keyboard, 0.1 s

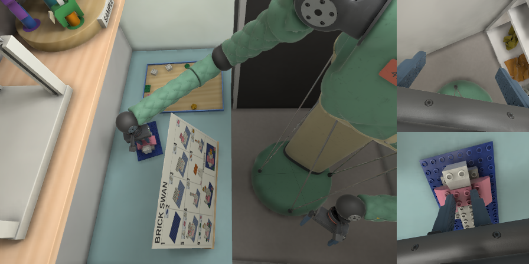R -366 981 400, 0 100 0, -96 0 -27, 24. L 373 1060 -1, -32 86 -39, -78 0 63, 110. Base. Camera 1049, -10 91 41, 99 11 0

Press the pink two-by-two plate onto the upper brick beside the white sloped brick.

R> f2 x24
